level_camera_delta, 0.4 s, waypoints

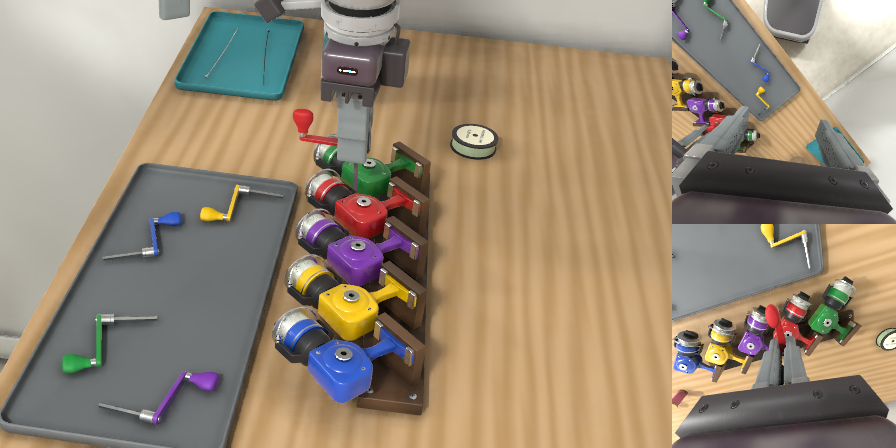R 54 467 778, 5 100 4, 22 -5 97, 9. L -154 352 865, 0 100 0, -53 0 85, 94. Camera 1483, 4 59 81, 100 -8 0

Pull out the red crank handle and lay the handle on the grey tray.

R403513457527481457491 L499499500500500500500
